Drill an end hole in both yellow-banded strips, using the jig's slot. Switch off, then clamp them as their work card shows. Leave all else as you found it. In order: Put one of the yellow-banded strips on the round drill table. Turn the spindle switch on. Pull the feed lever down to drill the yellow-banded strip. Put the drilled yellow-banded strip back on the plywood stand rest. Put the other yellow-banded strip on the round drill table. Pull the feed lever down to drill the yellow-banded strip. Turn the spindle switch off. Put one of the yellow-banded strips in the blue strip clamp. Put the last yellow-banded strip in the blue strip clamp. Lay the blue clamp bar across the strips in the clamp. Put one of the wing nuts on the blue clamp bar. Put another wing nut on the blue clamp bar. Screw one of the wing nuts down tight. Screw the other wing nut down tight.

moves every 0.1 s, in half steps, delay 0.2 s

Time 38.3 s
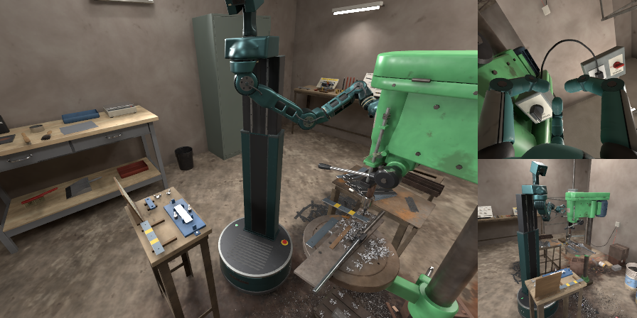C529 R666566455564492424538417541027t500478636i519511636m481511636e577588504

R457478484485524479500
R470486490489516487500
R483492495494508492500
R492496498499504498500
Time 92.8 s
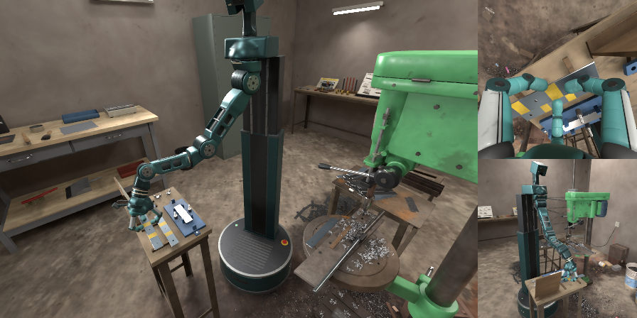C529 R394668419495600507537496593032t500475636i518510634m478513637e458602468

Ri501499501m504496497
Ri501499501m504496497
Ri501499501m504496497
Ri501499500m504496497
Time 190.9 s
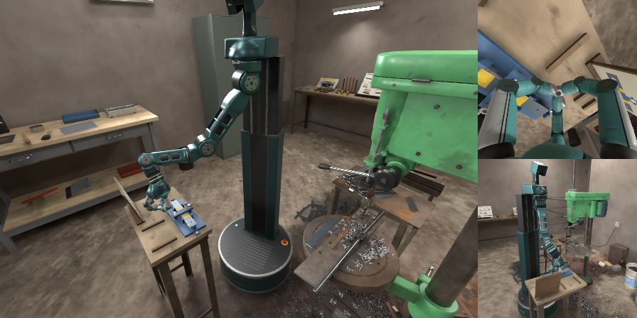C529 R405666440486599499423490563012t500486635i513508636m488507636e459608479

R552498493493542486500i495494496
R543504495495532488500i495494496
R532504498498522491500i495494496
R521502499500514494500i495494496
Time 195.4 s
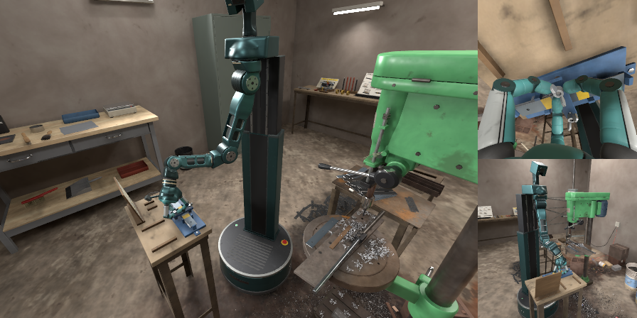C529 R419672438501600501523498597025t500479636i519511636m482510635e480620486

hold
hold
R500488500
R500476500
R500462500
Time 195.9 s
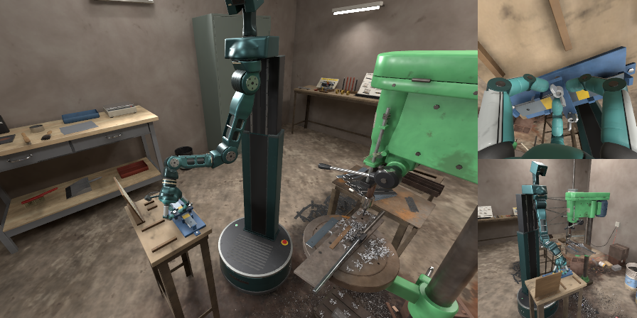C529 R419672438501600501523498597031t500476637i521512637m480512636e480620486

R500456500
R500460500
R500472500
R500486500
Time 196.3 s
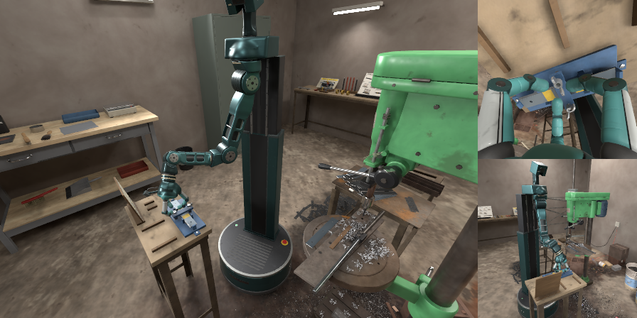C529 R419663438501600501523499597031t500476637i521512637m480512636e479620486

hold
hold
hold
Rt500504502i499500502m500500502
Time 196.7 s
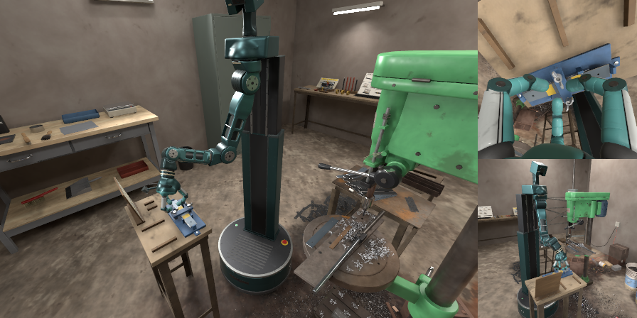C529 R419661438501600501523498597031t500476637i521512637m480512636e478619486

Rt500516507i500500511m500500511
Rt500534508i496497520m504498520
Rt500547501i495497521m505497521
Rt500543491
Rt500526490
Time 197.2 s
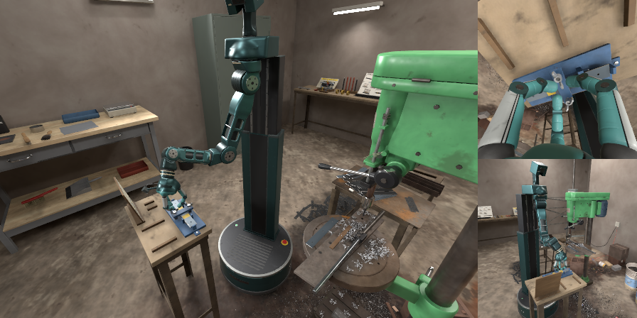C529 R419661438501600501523498597025t500516646i520512659m480512659e478619486

Rt500511493i495497500m504497501
Rt500501499i497498499m503498499
Rt500497502i493496491m510494490
Rt500481511i496498475m505497475
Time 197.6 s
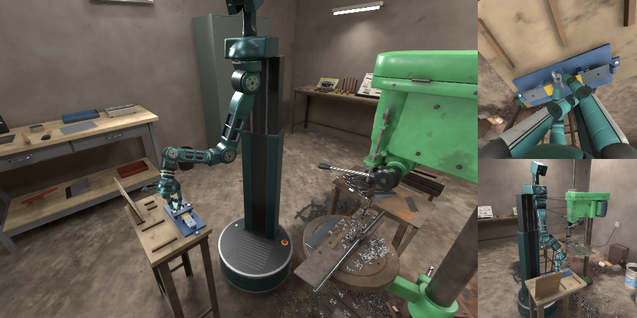C529 R419661438501600501523498597027t500533637i514508660m485508661e478619486

Rt500473514i503502459m498501459
Rt500477511i508504464m490506461
Rt500481510m493504476
Rt500485508i501501485m499500484
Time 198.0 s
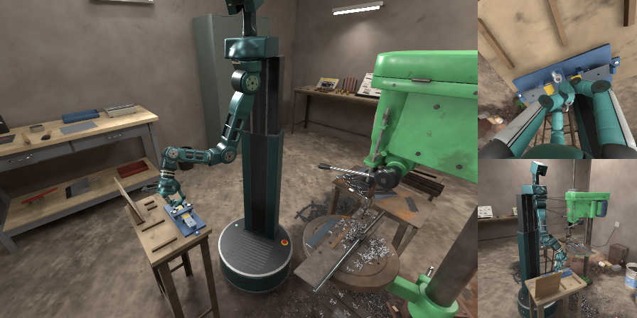C529 R419661438501600501523498597021t500521641i515509628m485509629e478619486

Rt500491503i502501494m498501496
hold
R501498498499502502500
R501496496495504503500
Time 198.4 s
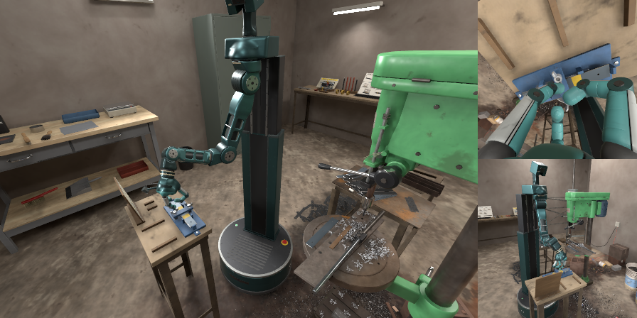C529 R419661438501600501523498597010t500502651i517510613m484510613e478619486

R502492494489506503500
R504490493484510506500
R506490491480512507500
R508494492478514506500
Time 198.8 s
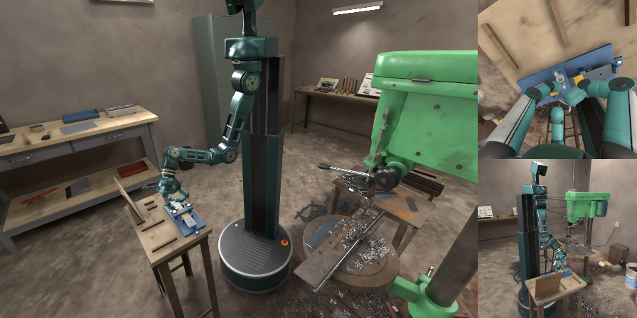C529 R419660436498600494527506596010t500500652i517510613m483510613e481621487

R508504494482512506500
R505522495489508503500
R503532497493504502500
R501532498
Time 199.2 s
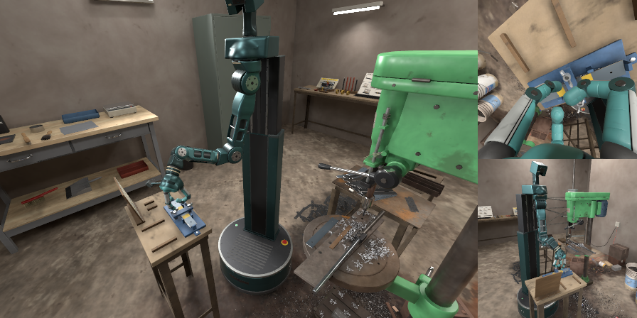C529 R421661434493598482535519592010t500500652i517510613m483510613e488623491

R500522500
R502510501
hold
R500500500
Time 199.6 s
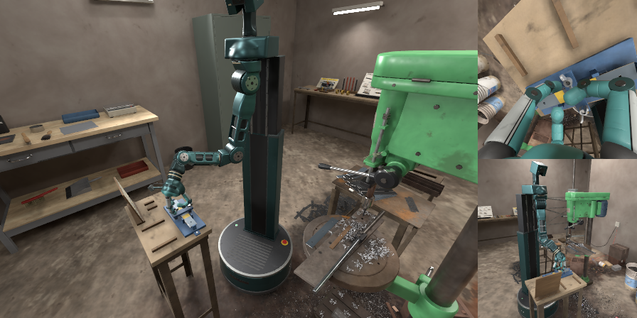C529 R421666434492598481535521591010t500500652i517510613m483510613e489623492

hold
R494500498
R485500494
R476500498
R467500508
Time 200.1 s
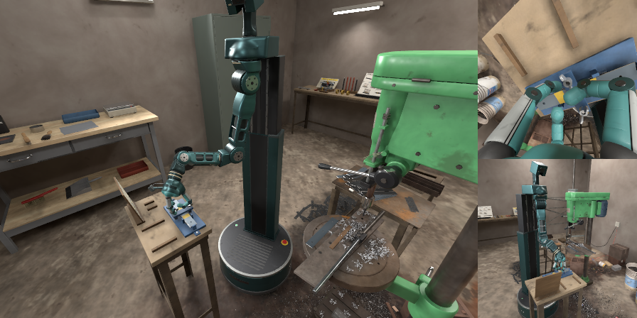C529 R420666434492598481535521591010t500500652i517510613m483510613e488623492

R469500525
R479500540
R501500544t500501500
R523500539
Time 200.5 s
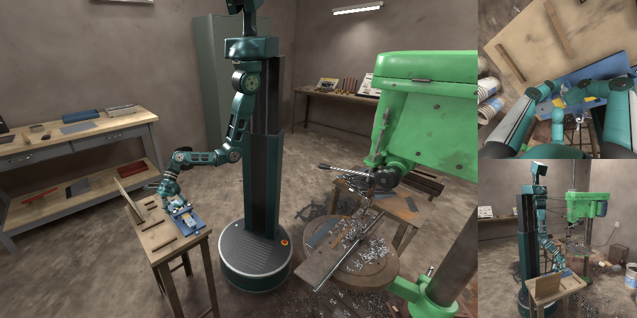C529 R414666438492598481535521591011t500498653i517510613m483510613e484622492

R537500524t500503499
R547500504t500505498
R542502482501500498500
R531502463t500504498
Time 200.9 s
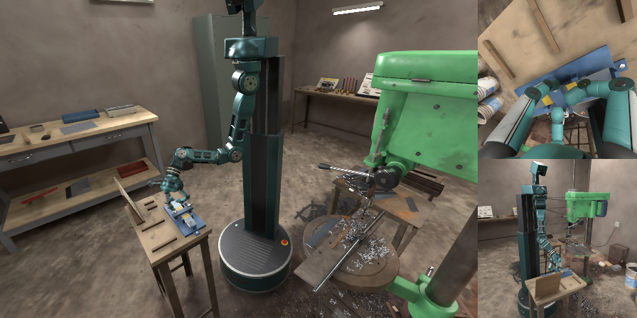C529 R420666443492598481535521591011t500498654i517510613m483510613e491624495

R510502453t500501499
R490502452
R470502465
R457502484t500495503
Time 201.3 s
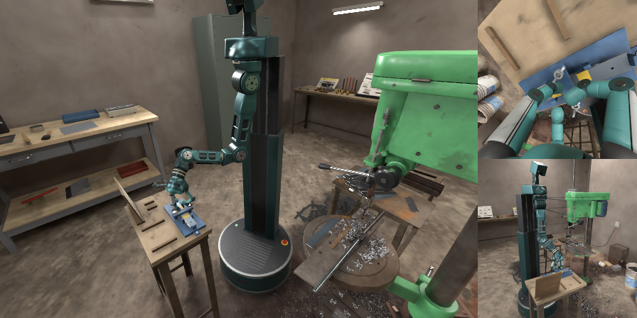C529 R423666437493598481536520591013t500506650i517510613m483510613e491624493

R454500508t500494503
R461498529t500494503
R480500542t500496502
R504500547
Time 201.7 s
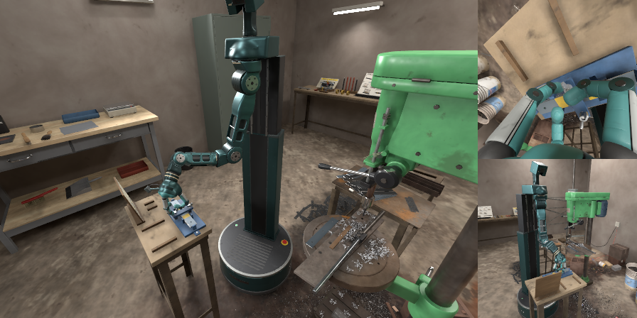C529 R415666435493598481535520591010t500500652i517510613m483510613e484622491

R525500538
R540500521t500503499
R545500502t500504498
R543502480t500505497
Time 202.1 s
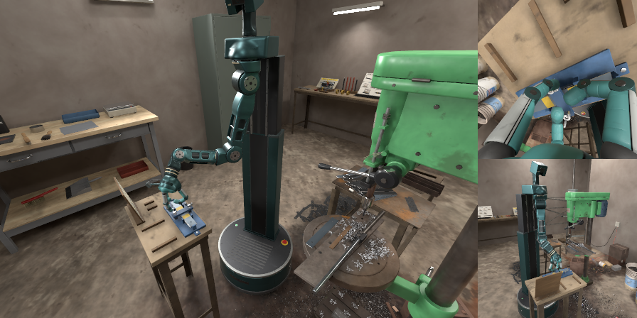C529 R418666443492598480535521591013t500495655i517510613m483510613e489624495

R531502463t500505497
R512502454t500502499
R487502455
R466502466t500497502
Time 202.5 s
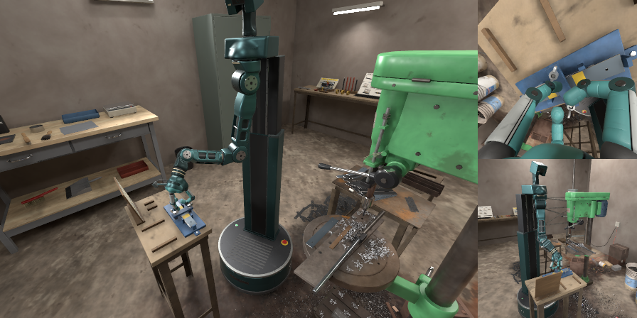C529 R423666438493598481536521591012t500504650i517510613m483510613e492624494

R456502486t500495503
R454500508t500495503
R466500528t500495503
R482498543
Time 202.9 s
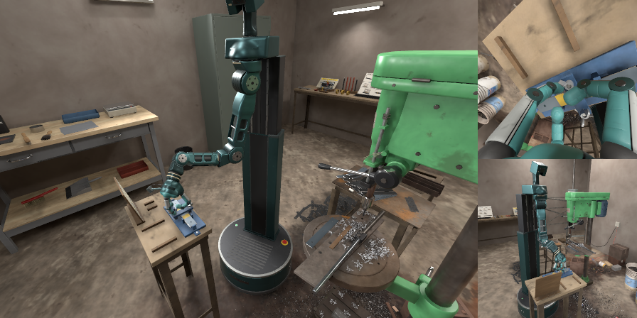C529 R416667434493598481535520591010t500501652i517510613m483510613e485622491

R505500545
R525500538t500502499
R540500521
R547502502t500505498
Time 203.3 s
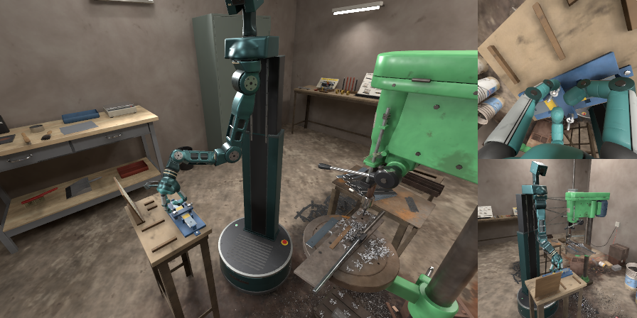C529 R416666442493598480535521591013t500495655i517510613m483510613e487623494

R541502480t500506497
R531502461t500506497
R510500453t500502498
R485502455
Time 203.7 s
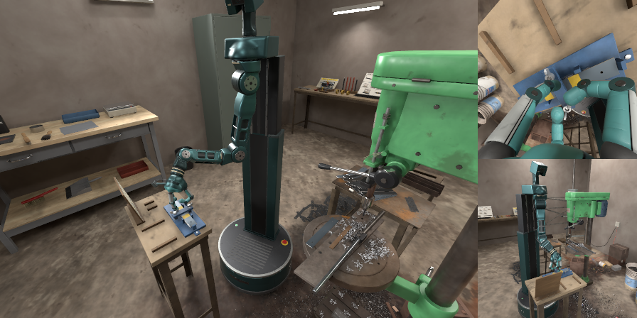C529 R423667440492598481536521591012t500503651i517510613m483510613e493624495

R465502468t500496502
R454502486
R456500509t500494503
R465500532t500495503
